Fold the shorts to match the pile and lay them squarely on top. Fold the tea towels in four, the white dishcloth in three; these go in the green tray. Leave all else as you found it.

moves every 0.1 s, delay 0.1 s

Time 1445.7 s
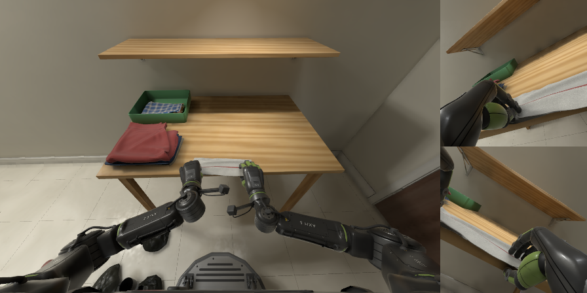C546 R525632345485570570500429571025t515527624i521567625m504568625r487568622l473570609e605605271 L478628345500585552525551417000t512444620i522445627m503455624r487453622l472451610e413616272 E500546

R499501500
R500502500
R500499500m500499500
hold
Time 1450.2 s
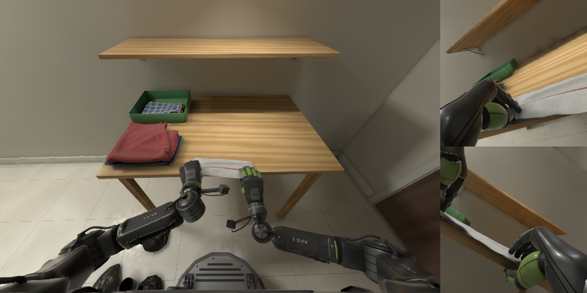C546 R525634343485546587500412547025t515527624i521567625m504567625r488568622l473570609e601611266 L478628345500585552525551417000t512444620i522445627m503455624r487453622l472451610e413616272 E500546

Rm499496499
hold
Rr500499499
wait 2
Rm501497499r499499500
hold
R500499500
R500497500
R500495501
R500494502m500498500
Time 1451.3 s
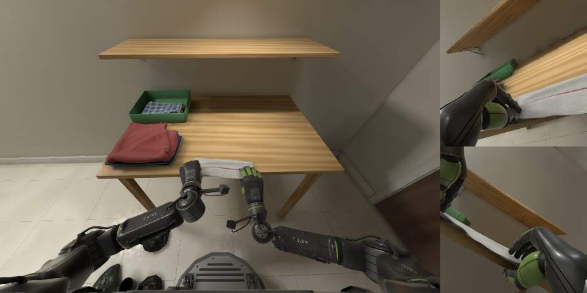C546 R525633343485547587500412547024t515527624i521567625m504566625r487567621l473570609e602610266 L478628345500585552525551417000t512444620i522445627m503455624r487453622l472451610e413616272 E500546

R499494503m500501500r501501500
R499494503m500502501
R500494503m500503501
R500494501
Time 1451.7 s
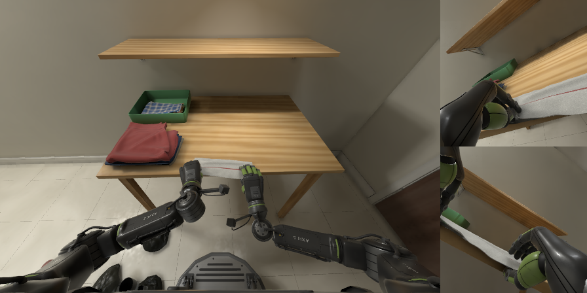C546 R525631344485547587500412547025t515527624i521567625m504566625r488568621l473570609e602610266 L478628345500585552525551417000t512444620i522445627m503455624r487453622l472451610e413616272 E500546

R500494500
R500495500
R499496500
R499498500e500499503
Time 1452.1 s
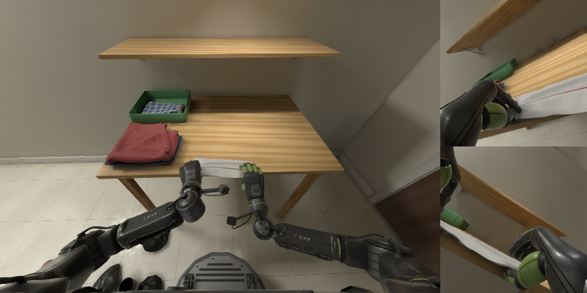C546 R525629344485547587500412547025t515527624i521567625m504567625r488568621l473570609e602609266 L478628345500585552525551417000t512444620i522445627m503455624r487453622l472451610e413616272 E500546

Re500499503
R500500500
hold
hold
Rt500504500i500495500m500495500r500496500l500495500
